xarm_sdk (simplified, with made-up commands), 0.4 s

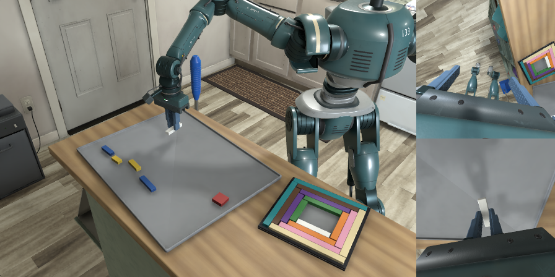R 72 -646 923, 1 1 -100, -70 -71 -2, 16. L 497 79 1182, 0 0 -100, 0 -100 0, 110. Base. Camera 1083 -678 1602, -80 12 -59, 15 99 0
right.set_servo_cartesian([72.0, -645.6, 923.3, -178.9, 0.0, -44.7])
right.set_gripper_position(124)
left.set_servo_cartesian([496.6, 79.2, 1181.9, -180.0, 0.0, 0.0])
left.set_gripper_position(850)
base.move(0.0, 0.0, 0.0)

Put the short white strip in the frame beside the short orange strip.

right.set_servo_cartesian([151.9, -576.1, 923.7, -176.8, 0.1, -44.5])
right.set_gripper_position(78)
left.set_servo_cartesian([496.6, 79.1, 1181.9, -180.0, 0.0, 0.0])
